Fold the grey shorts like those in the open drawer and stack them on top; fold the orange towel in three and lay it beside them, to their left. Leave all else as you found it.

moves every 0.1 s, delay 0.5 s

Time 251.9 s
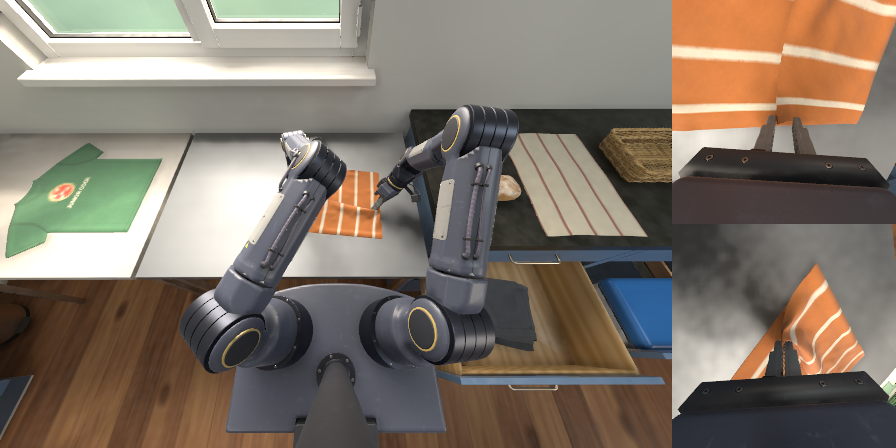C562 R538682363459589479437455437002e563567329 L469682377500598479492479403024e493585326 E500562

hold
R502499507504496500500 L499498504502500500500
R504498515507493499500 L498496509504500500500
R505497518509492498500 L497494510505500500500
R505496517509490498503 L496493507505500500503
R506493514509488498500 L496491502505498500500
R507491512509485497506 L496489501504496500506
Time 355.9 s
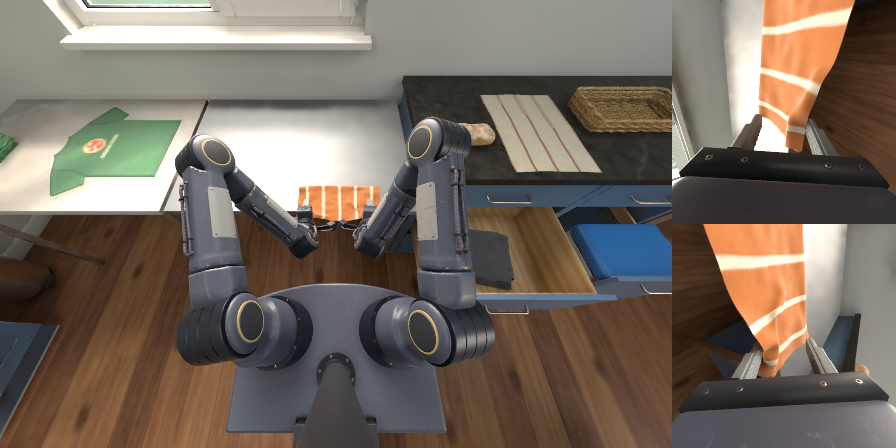C562 R533680363511554583507416554062e552578335 L476680363494554584504584446062e432590336 E500562

R500494496503500499500 L499494496503497501497
R500493496504500499500 L500493495503496501500
R500494496503500499496 L500494496504497500496
R500494496503500500500 L500494497504498500500
R500494496504500500494 L500494496504499501500
R500494497504500499500 L501494496503500501500
R500495497503500499500 L500495497503500500500e507498501
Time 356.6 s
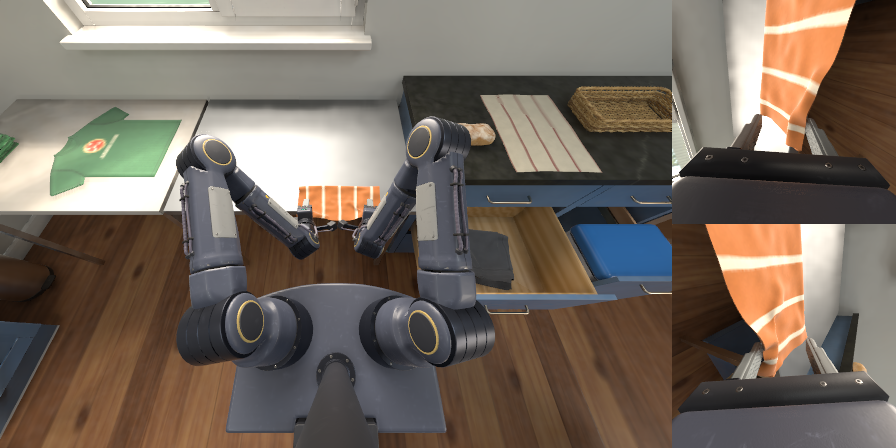C562 R533679362511553584507415552062e551578335 L475679362492553585505585447062e433591336 E500562

R500497498502500500500
L501498499501500500497
R500499499 L500499499
hold
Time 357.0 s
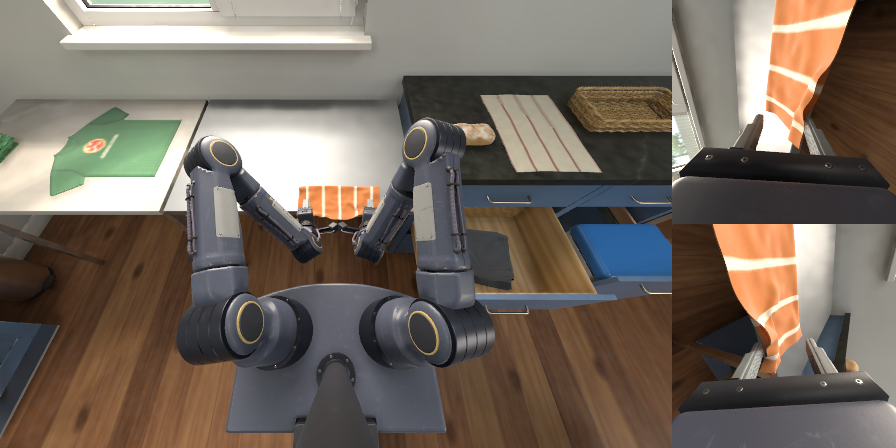C562 R533677361511548587507412548058e550578335 L476677361489548587506588452058e436592337 E500562

hold
hold
hold
R500499502501500500497 L500499502501500500500e504497500
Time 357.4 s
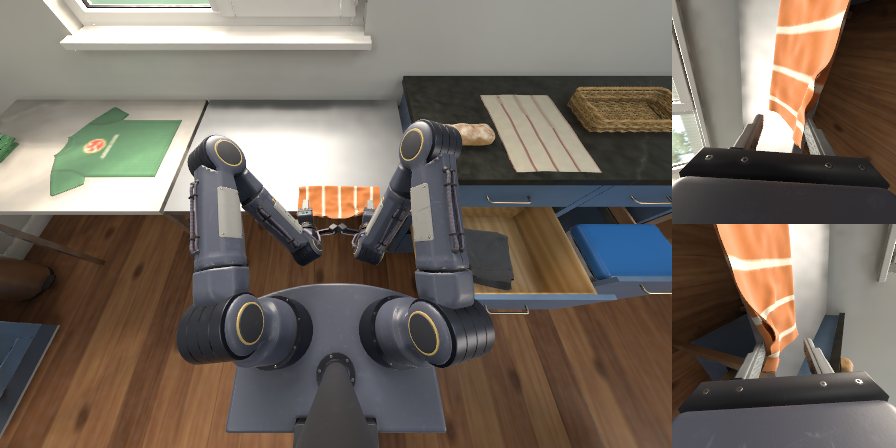C562 R533676360511546588506411545056e549579336 L476676360489546588506589455058e438592337 E500562

R500499505501500500494 L500499505501500500495e507495499
R500500507501500500500 L501500506501500500500e505495500
R500500507501500500489 L501500507501500500490
R500501507 L500500507
R500501507501500500495 L500501507501500501495
R500502507 L500502507
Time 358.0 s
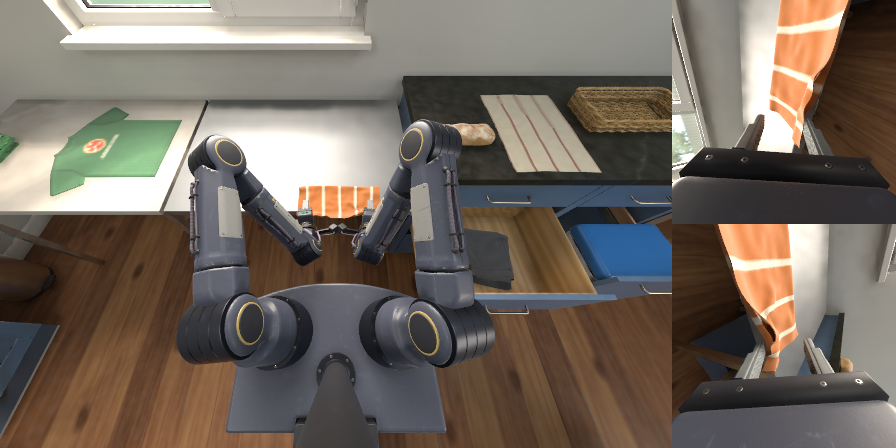C562 R533676361511545588506411545056e549579336 L476676361489545588506589455055e438591337 E500562

R500502506 L500502507500500500500
R500501504 L500501503
hold
hold
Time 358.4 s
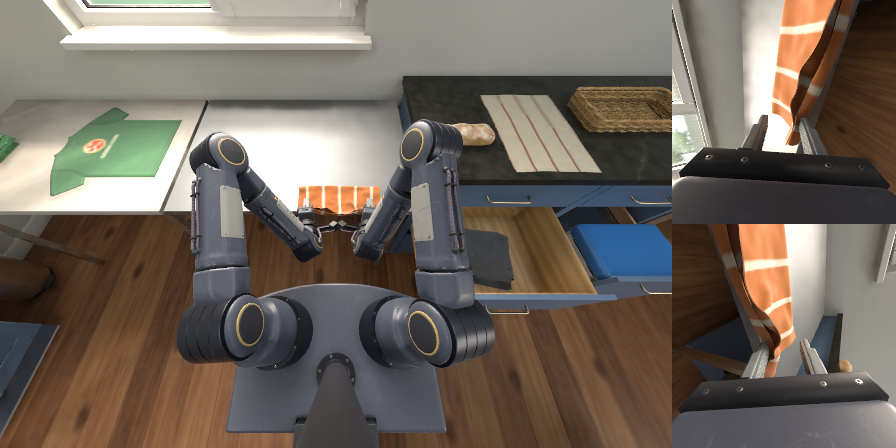C562 R533676364512544589506410544045e549579336 L476676364489544589506590456045e439590337 E500562

hold
hold
hold
hold
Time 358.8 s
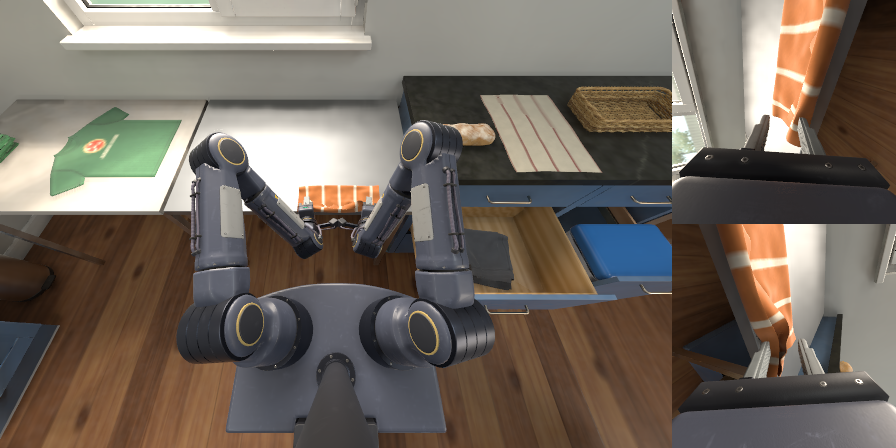C562 R532677367512544589506410543040e549580336 L476677367489544589506590456040e439590337 E500562

hold
hold
R501498498496500500508 L500498499496500500507
R501496498492500501515 L500497499492500499514
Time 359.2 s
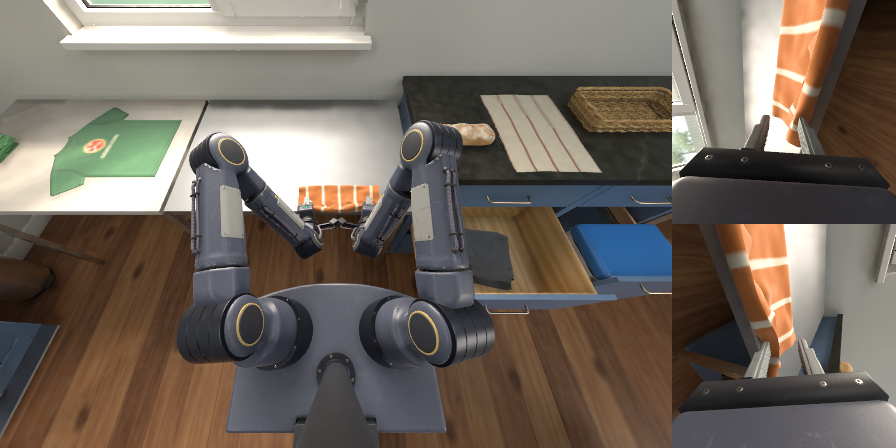C562 R532677367512544589506410543040e549580336 L476677367489544589506590456040e439590337 E500562

R500496497491499501500 L499496498491501499500
R500497498491499501519 L500497497491501499518
R500499499490499501500 L500498498490501499500
R500500499489499501503 L500500499489501498503
R500500500489499501500 L499501501489501499500
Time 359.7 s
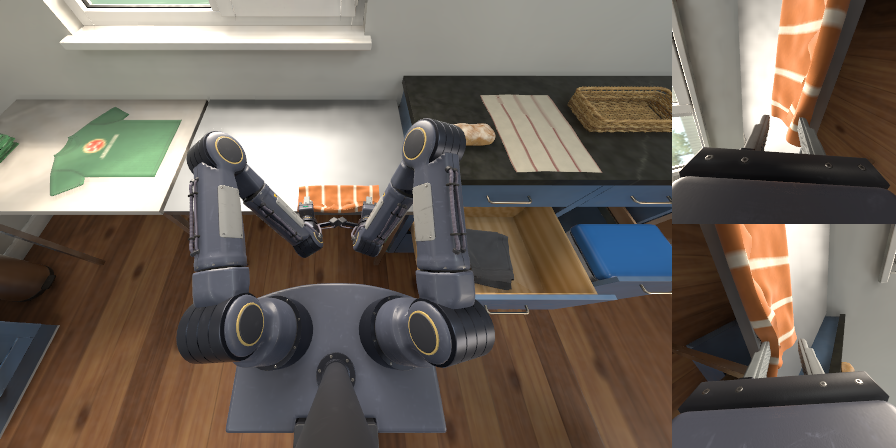C562 R533677367512547587506412547040e550579335 L476677367489547587506588453040e439589337 E500562

R501500502489498501503 L500501501489501499504
R501501503489498502500 L500500502489502499500
R501501502489499502504 L500500503489502499503
R500500503488499501500 L500500504488501499500
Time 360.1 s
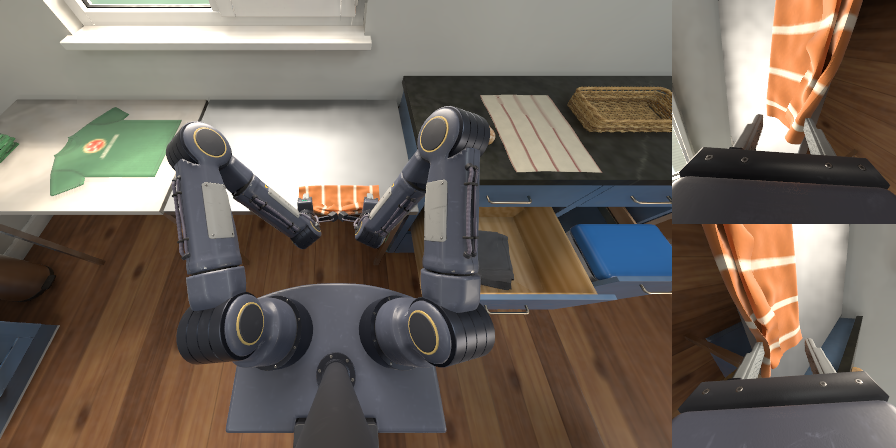C562 R533676366510558581507418557059e555570331 L476676366490558581506581442058e435581334 E500562

R500500503488498501503 L500500504489501499503
R500501503489498501500 L500501503489501499500
R500501502489499501500 L500501502489501499500
R500501501489499501500e484490492 L501501501489502499500
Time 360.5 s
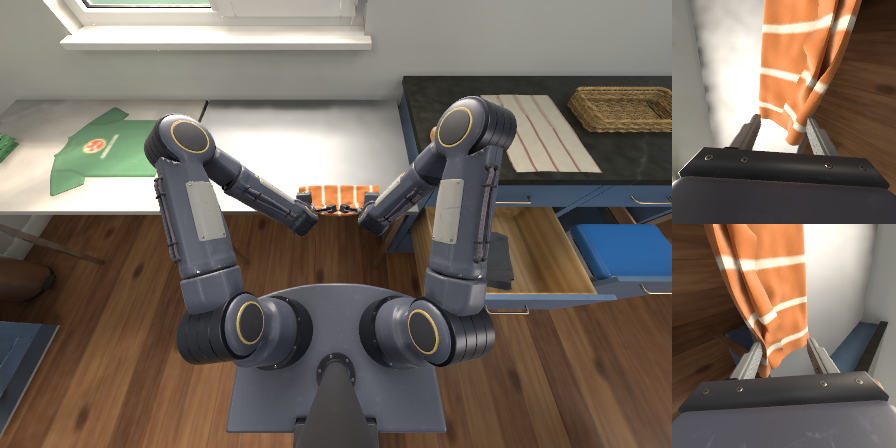C562 R533676367507571571507429570065e559563327 L475676367493571570507571430065e431574330 E500562

R500501501490499501500 L500501501490502499500
R500502501490498500500 L500502501490501499500
R500503501490498500503e483497498 L500503501490501500503
R499503501490499501500 L500503500490501500500
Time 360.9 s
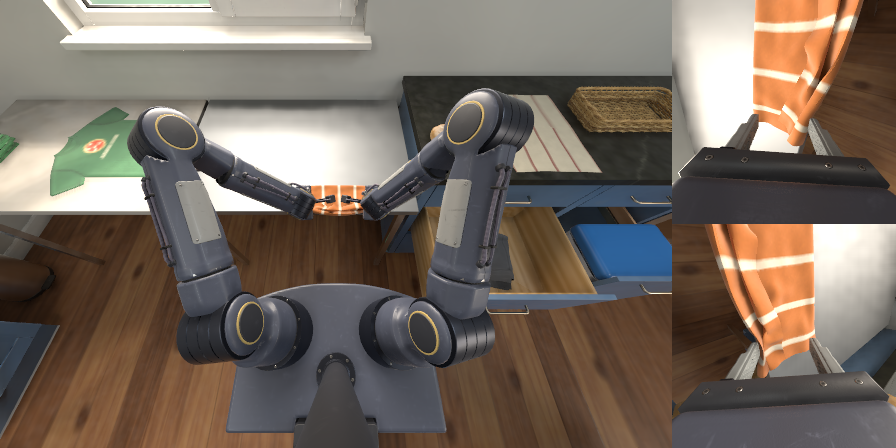C562 R533677369504583556506444583072e560557323 L475677369495583556506556417071e430568326 E500562

R500504501490499501500 L501504500490501500500
R500505500490499501500 L501504500489501500500
R500505499489499500500 L501505500489501499500
R500502498493499500500 L500503499494501499500
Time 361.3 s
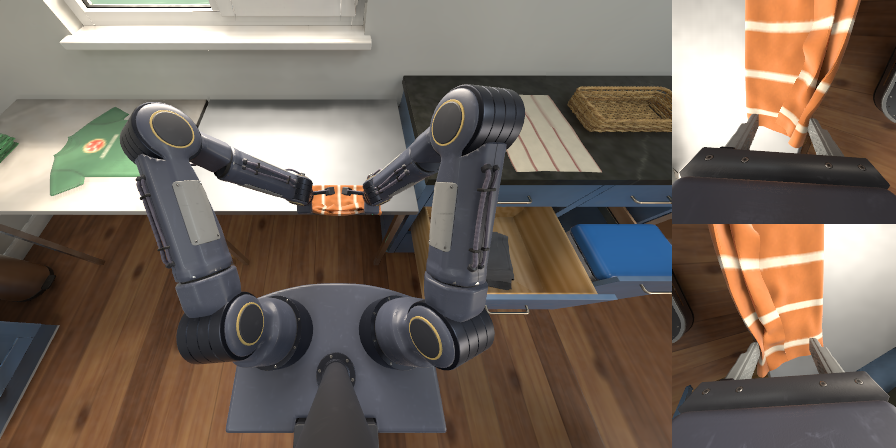C562 R533678370503591542504458590072e552553320 L475678370498591542505542410071e430565324 E500562

R500500498
hold
L500499499500500500500
hold
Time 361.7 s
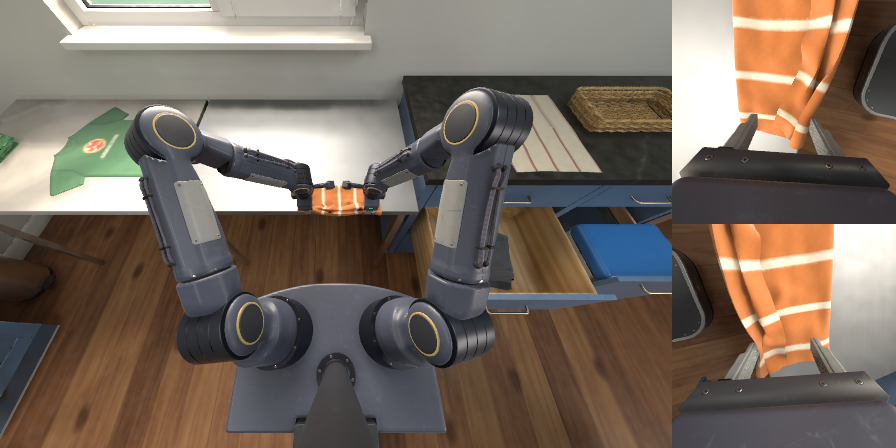C562 R532680371501596528504472596075e558556322 L476680370499596528504528404074e430567325 E500562

hold
R500503500496499500500 L500503500497500500500
R500506500493499500497 L501506500493501500497
R500508500492499500500 L501507500491501500500
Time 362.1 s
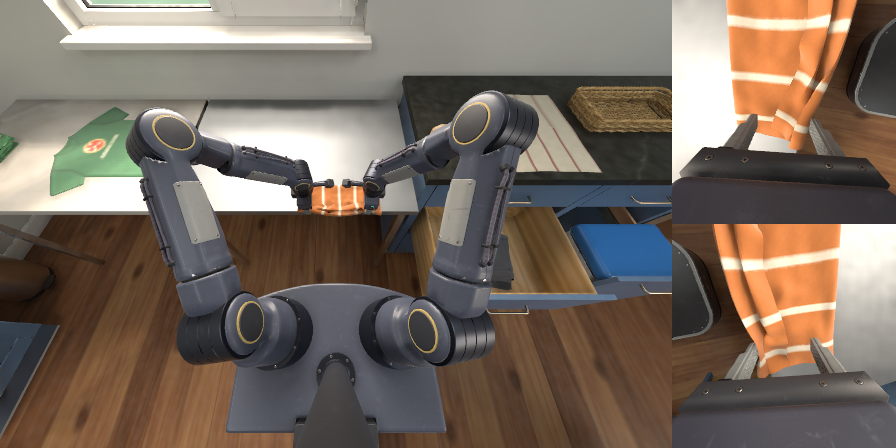C562 R533680371501597524503476597075e563559324 L476681370499597524503524403074e428569326 E500562

R500506499492499501500 L501506499491501500500
R500504498491499501500 L500504498492501500500
R500502497492499500490 L500502497493501500490
R499501496495499500500 L500501497
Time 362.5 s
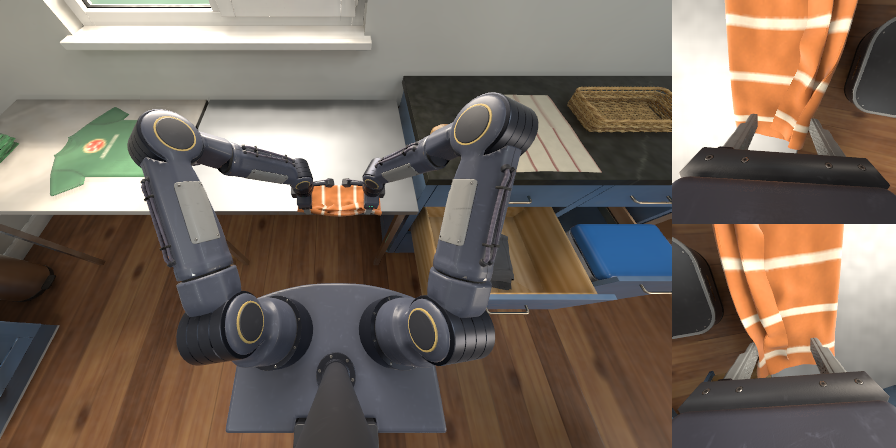C562 R533681371501598521502479598075e564560325 L476682371500598521503521402074e428570327 E500562

R499499496499500500492 L500500496499500500490
R500499495501500500500 L500499494500500500490
R500499494501500500491 L500499494501500500492
R501499494501500500500 L500499493
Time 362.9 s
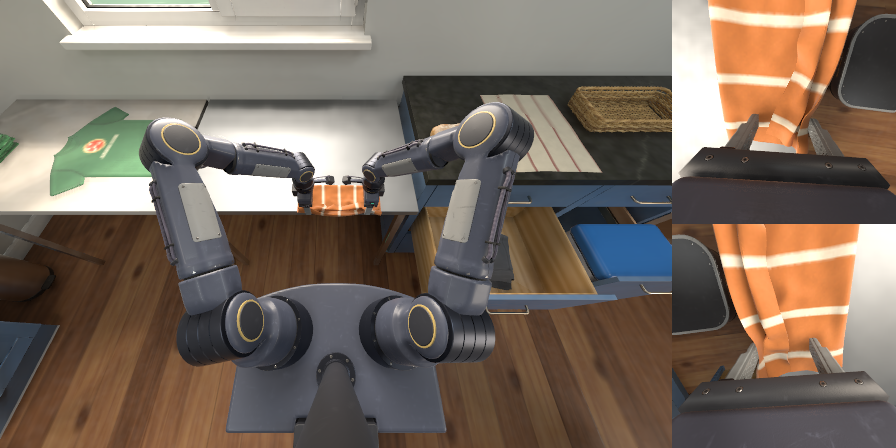C562 R532684370500600508501492600065e569567328 L476684370500600508502508400064e427576329 E500562

R500499493501500500493 L500499493501500500490
R500499494502500500500 L500499494502500500490
R500499494503500500490 L500499495503500500490
R500499495503501500490 L501498495503499500494
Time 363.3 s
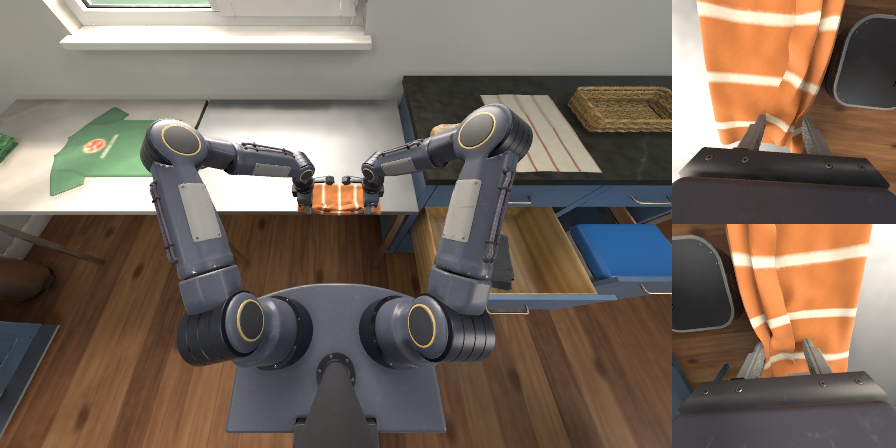C562 R532684369500600506500494600047e570568328 L476684368500600506501506400051e426577329 E500562

R500498495503501500493 L500498495503499500490
R500498495503500500500 L500498495503500500500
R500498495503500500500 L500498496503500500500
L500498496
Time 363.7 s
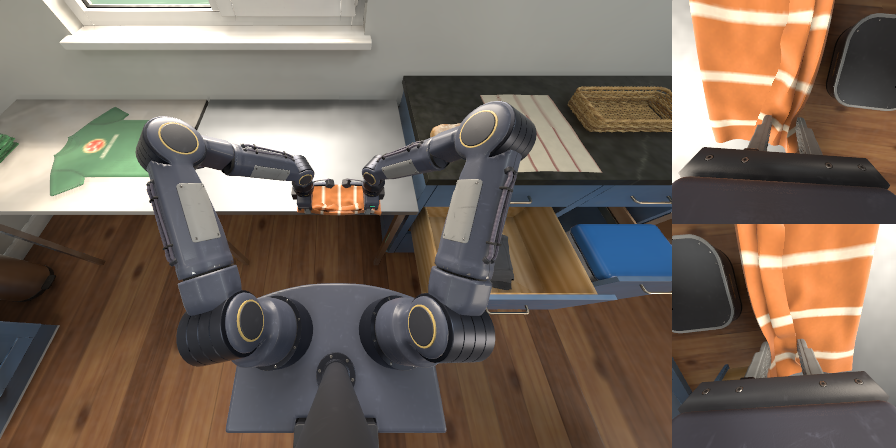C562 R532684367500600508500492600031e569566327 L476684366500600508501508400031e426575328 E500562

R500499498
L500499499
hold
hold
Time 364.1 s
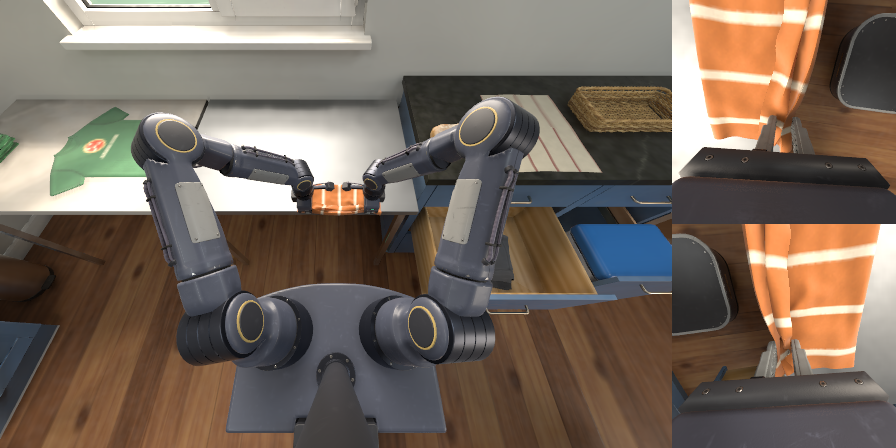C562 R532684365500599512501488599021e567563326 L476684365500599513502513401021e427572327 E500562

hold
R500498499500500500514 L500499499500500500513
R501497499501500500527 L500498499500500500526
R501496499 L500496499
R500494499500500500500 L500494499
R499488498498500500500 L500488498499500500500e494498496
R500482497497500500500 L500481497497500500500
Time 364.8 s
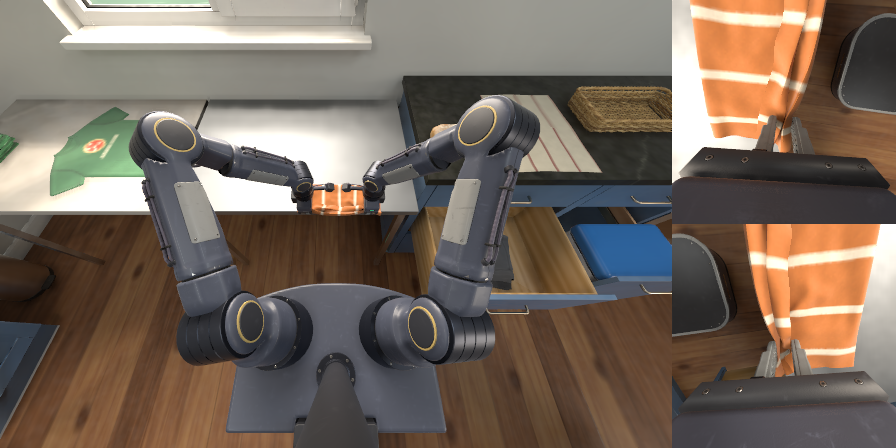C562 R532683364500599513501487599021e567562325 L476683364500599514502514401021e427571327 E500562

R500479497497500500500 L500478497497501500500
R500479499496499500500 L500479499497501500500
R500484504495499500500 L500485504495500500500
R501490511495499500500 L500490512494500500500
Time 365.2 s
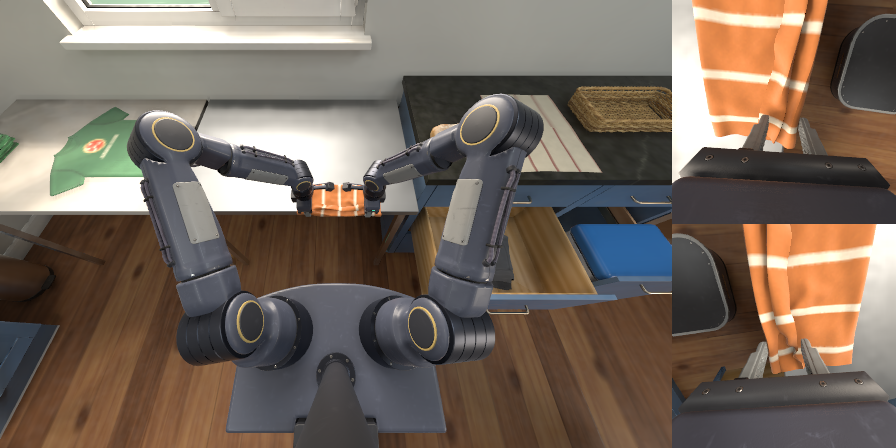C562 R532682364500599514501486599048e567561324 L476682364500599514502514401047e427570326 E500562

R501495518494499500500 L501495519494501500500
R501497523494499500500 L500497523495501500500
R501500524 L500500523
R500503522 L500503522499500500500
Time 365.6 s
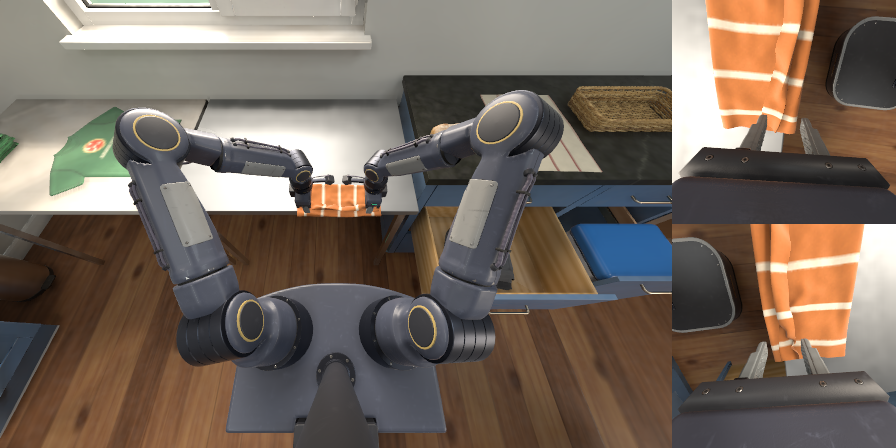C562 R532674364500600509501491600048e571558321 L476673363500600509501509400047e424567324 E500562

R500507522 L500507521
R500510521 L500510521
R500507513 L500507513
R500502504
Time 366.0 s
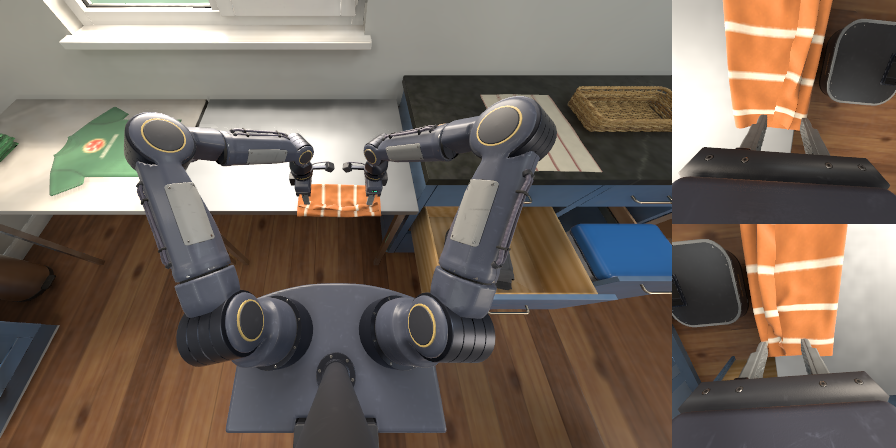C562 R533671371500600500499500600048e572563324 L476671371500600501501501400047e425572326 E500562

hold
L500499499
R500501499 L500501500
R500508501 L500509501
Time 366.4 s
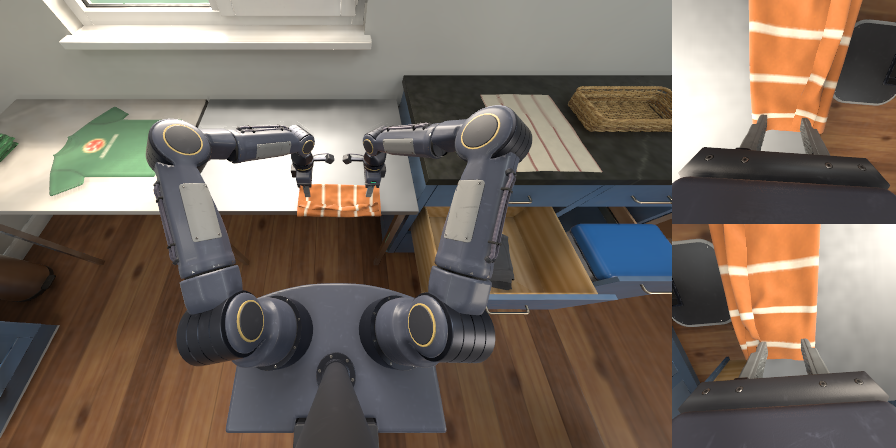C562 R533674381500600500499500600048e571570329 L476674380500600499501499400047e428578330 E500562

R500516502 L500516502
R500518502 L500517502
R500515501 L500515500
R500511499 L500511499e499511504
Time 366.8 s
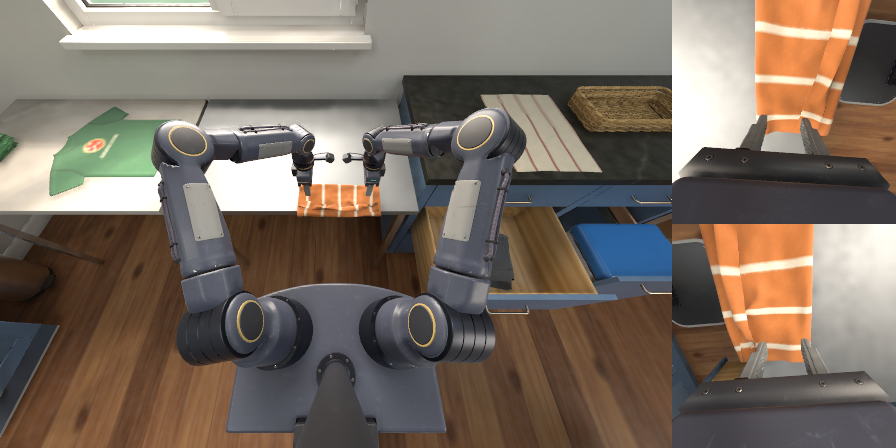C562 R533674382500600500499500600048e570570330 L476674382500600500501500400047e429579331 E500562

R500509499 L500509499
R500507499 L500507499
R501505499 L500505499
hold
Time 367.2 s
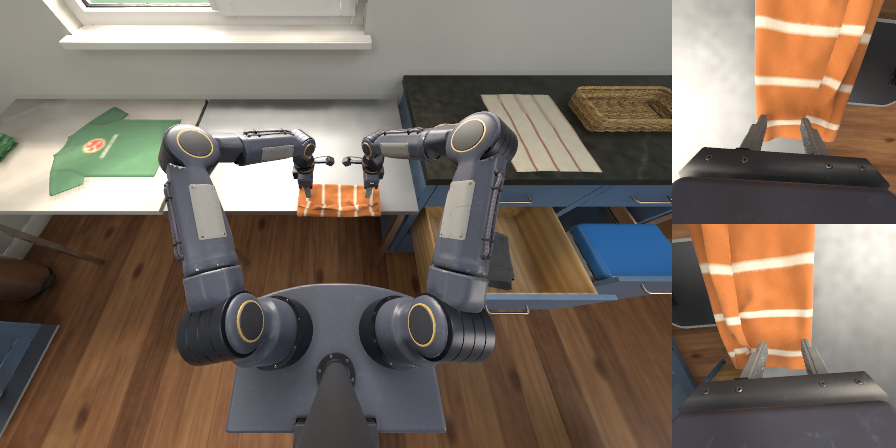C562 R532679383500600500499500600048e569574332 L476679383500600500501500400047e430582332 E500562

hold
R500502499499500500493 L500504499499500500494
hold
L500503499499500500494
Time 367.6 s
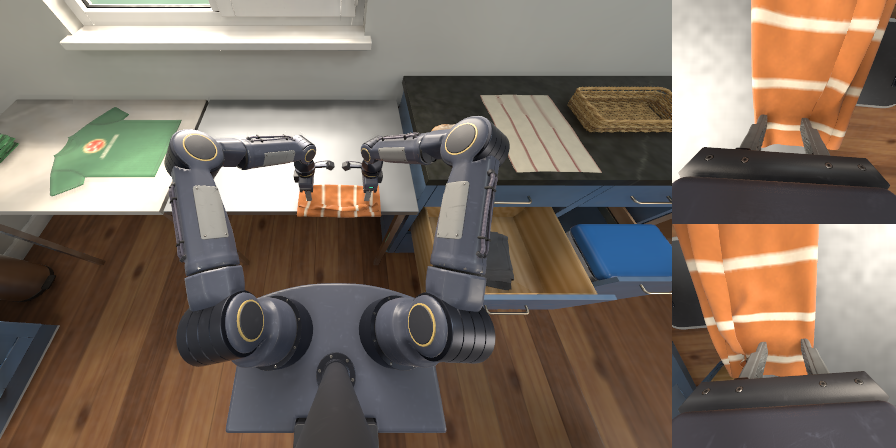C562 R532685383500600500499500600048e569577333 L476684383500600500501500400047e429586334 E500562

R501501499500501500504
hold
hold
R501501498499500500493 L500501498500500500493
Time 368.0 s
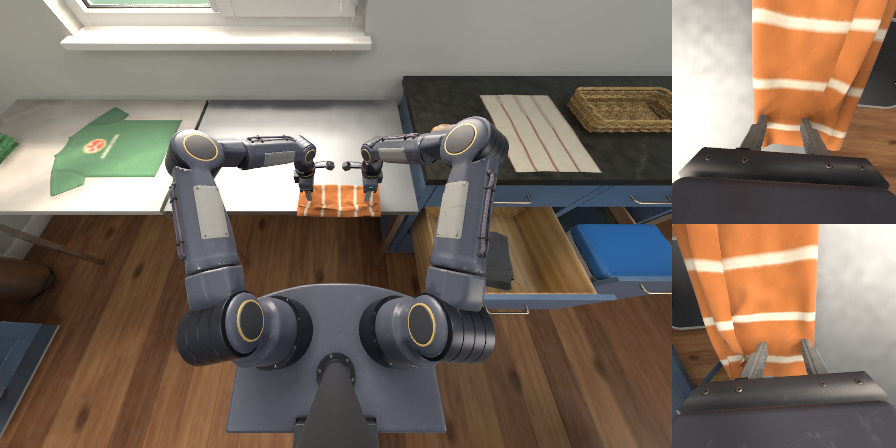C562 R532685384500600500499500600048e569577334 L476685383500600501501500400047e429586334 E500562

hold
hold
R500501499499500499504 L499501499
hold
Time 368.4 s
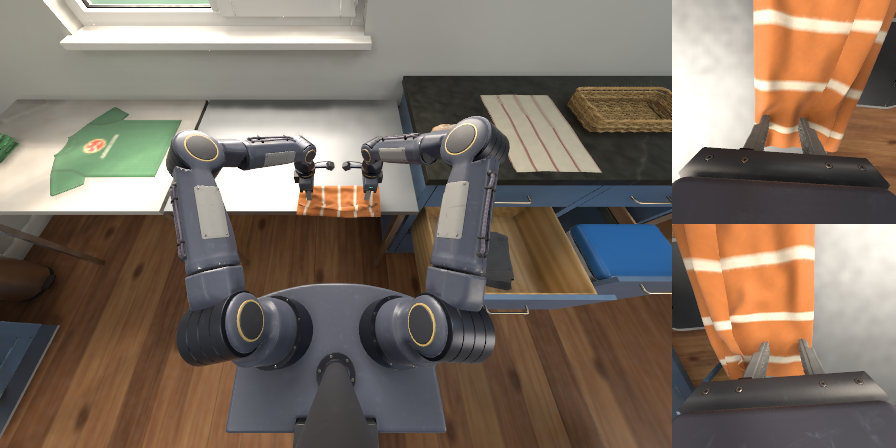C562 R532685384500600501500499600042e569577333 L476685383500600500501500400041e430586334 E500562

hold
hold
R500502498500500500494 L500501499499500500495
hold
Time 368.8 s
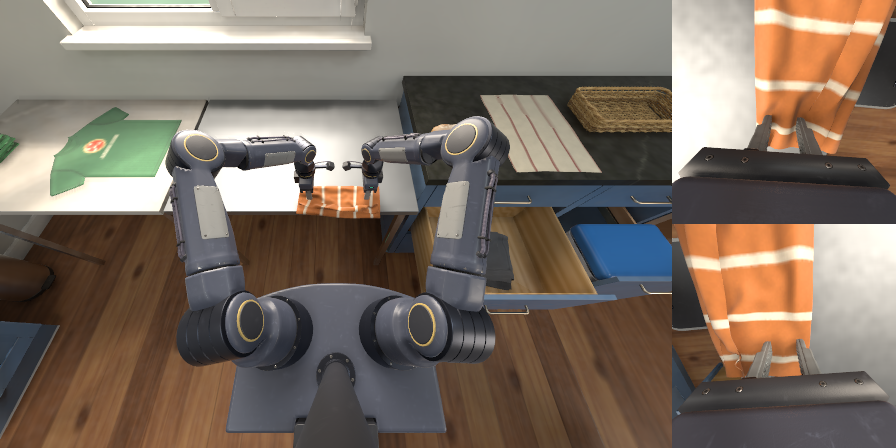C562 R533685384499600501500499600035e569577333 L476685383500600501501500400034e429586334 E500562

R501501499
hold
hold
R500501498499500500500
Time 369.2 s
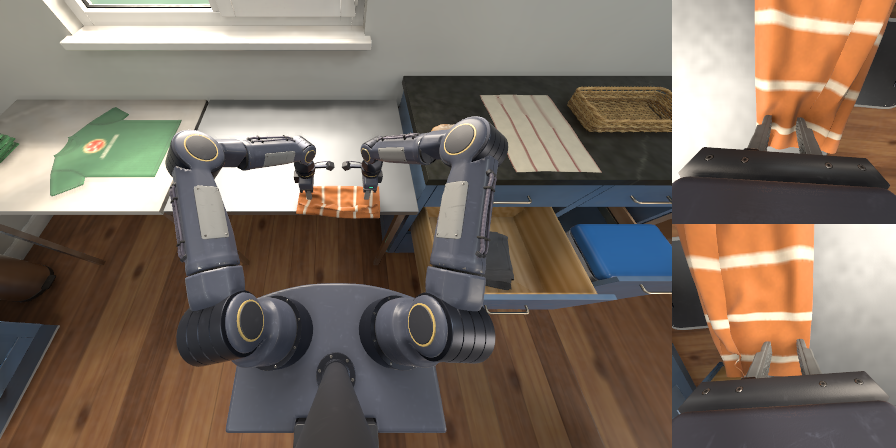C562 R532685384500600500500500600036e568577333 L476685383500600500501500400034e429586334 E500562

R500501498499500500494 L499501498500500500493
L499501499
hold
hold
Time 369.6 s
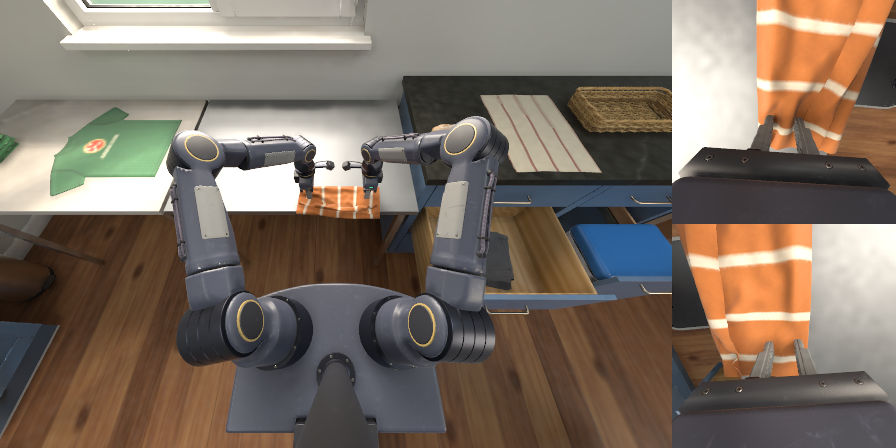C562 R533685384500600501499499600029e569577333 L476685384501600500501500400029e429587334 E500562

R500501499499500500494 L499501498500500501494
hold
L500501499
hold
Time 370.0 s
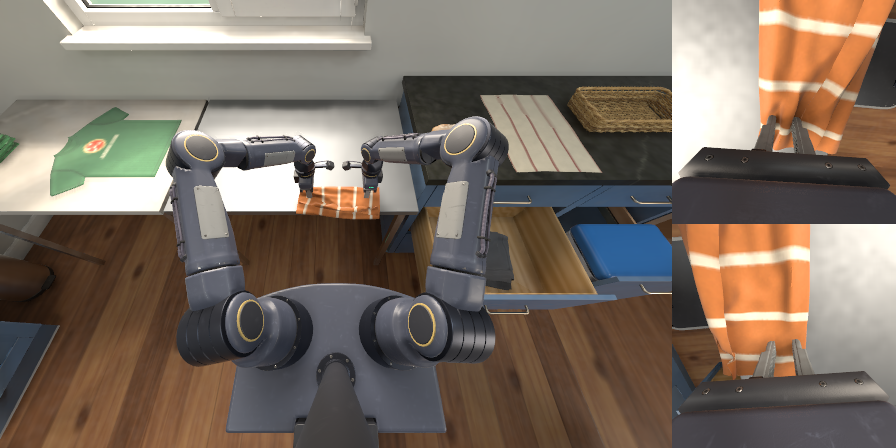C562 R533685384500600500499500600023e569577333 L476685384501600500501500400023e429586334 E500562

hold
R500502499500500500494 L500501499500500500494
hold
hold
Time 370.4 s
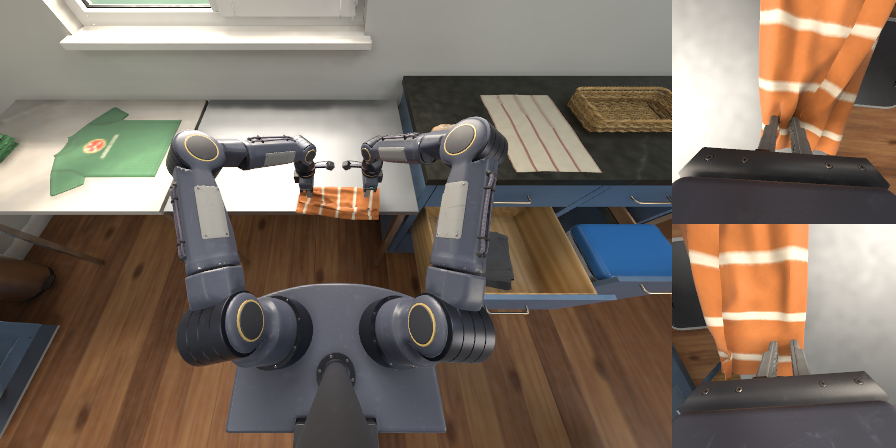C562 R532685384500600500499500600017e569578333 L476685384500600500501500400017e430586334 E500562

hold
R500501498499500500496 L499501499499500500496
hold
hold
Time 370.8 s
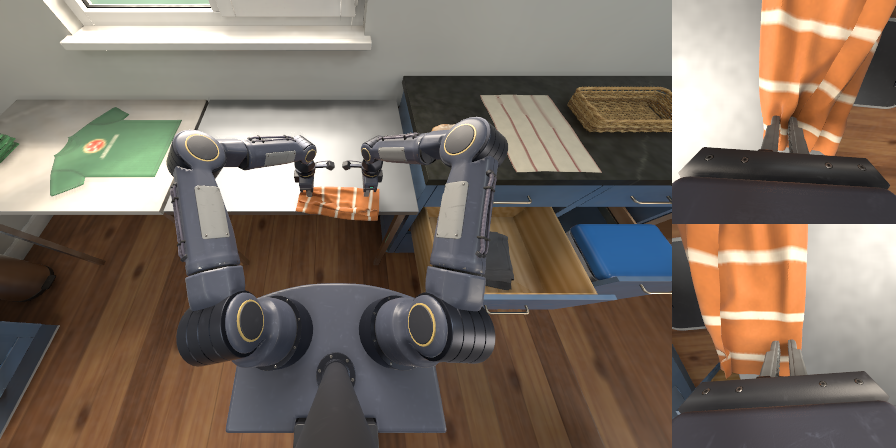C562 R532685384500600500499500600011e569578334 L476685384500600500501500400012e430586334 E500562

hold
R501502499500500500495 L500501499500500500495
L500501500500500500495
hold
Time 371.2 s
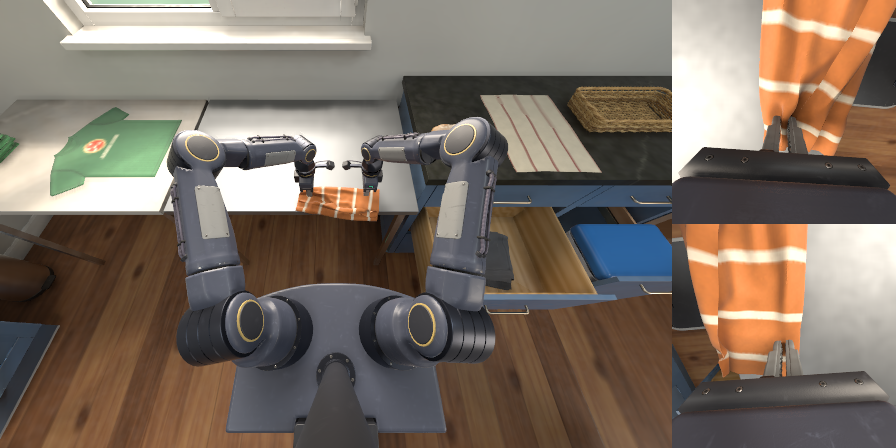C562 R532685384499600500500500600005e569578334 L476685384500600500501500400010e430586334 E500562

L499502499
hold
hold
hold
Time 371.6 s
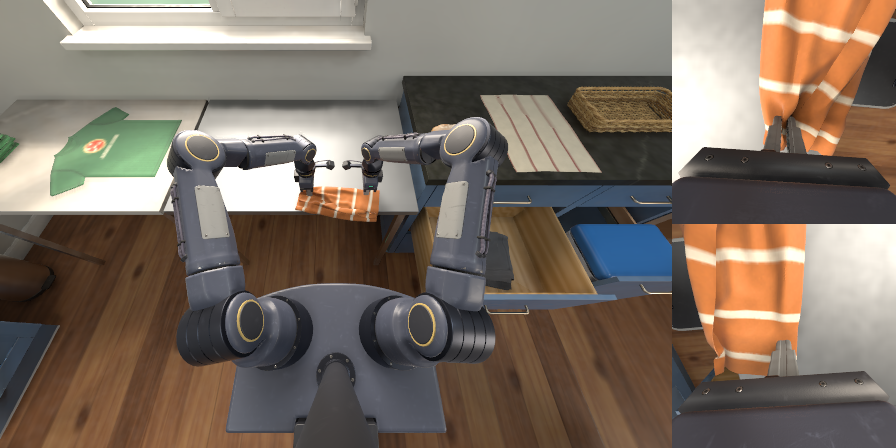C562 R533685385499600500500500600000e569578334 L476685384500600500501500400007e430586334 E500562

hold
R500495498500500499510
R500489497501500499519
R500490495502500500500
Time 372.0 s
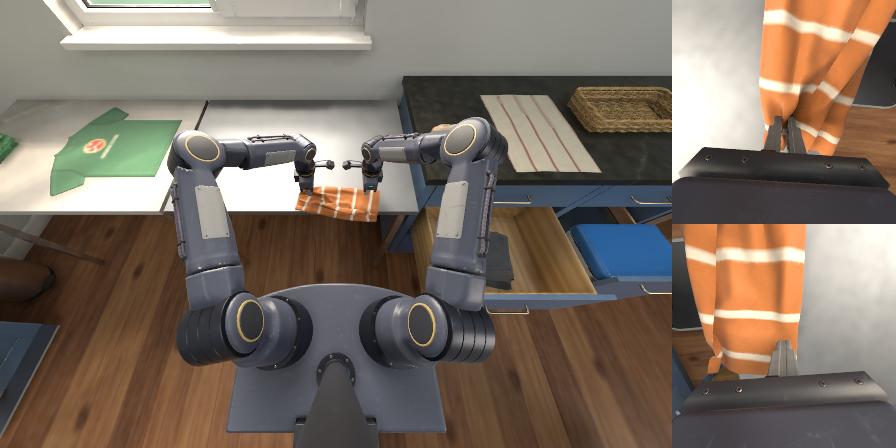C562 R532685385499600500500500600000e569578334 L476685384500600500501500400007e430587334 E500562

R500495493502500500531
R500499489502500500500
R500499487502500500518
R500499489
R500499492501500500500
R499502495
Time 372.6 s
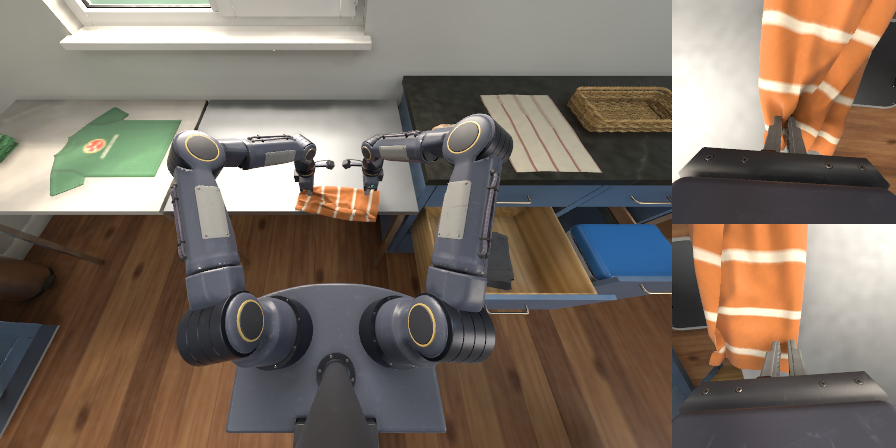C562 R533682383500600502500498600018e569575332 L476685384500600500501500400007e430587334 E500562

R499504498
R500507499
R500509499
R500506499
